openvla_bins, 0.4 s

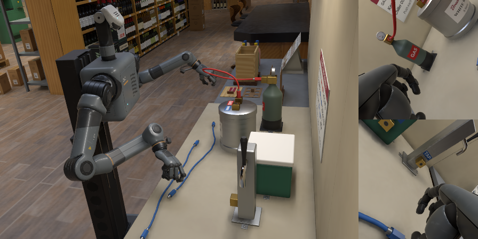R -29 257 1359, -1 100 9, 71 8 -70, 18, tips 17 23 108, 26 70 109, 6 44 75, -13 40 66. L 192 -211 2009, 40 74 54, -73 -10 68, 18, tips 17 -22 108, 26 -70 109, 6 -44 75, -13 -40 66. Base. Camera 872, -9 -90 -42

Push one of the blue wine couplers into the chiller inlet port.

129 145 133 128 127 128 49 128 128 128 128 128 128 128 128 128 128 128 128 128 128 128 128 128 128 49 128 128 128 128 128 128 128 128 128 128 128 128 128 128 128
